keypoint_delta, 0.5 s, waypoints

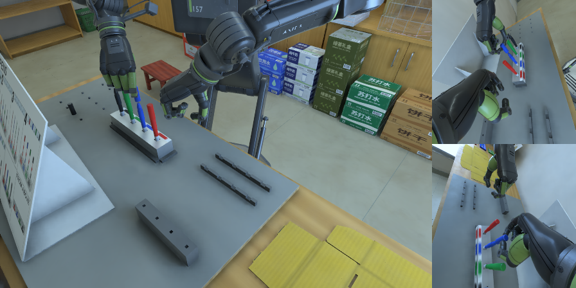R -214 370 614, 3 100 -3, 27 -4 -96, 3, tips 17 33 106, 18 58 108, 7 45 64, -10 43 57, -22 41 52. L -77 375 510, 0 100 1, 96 0 -29, 10, tips 17 -29 107, 18 -65 108, 7 -44 74, -10 -40 66, -22 -39 60. Base. Camera 1361, -2 66 75, 100 3 0

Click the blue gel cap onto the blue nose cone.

R500512499501500496498500504t500504498i501493496m500500499r500500500l500500500 L500500500496500501505500499t500500500i500500500m500500500r500500500l500499500 B500500500
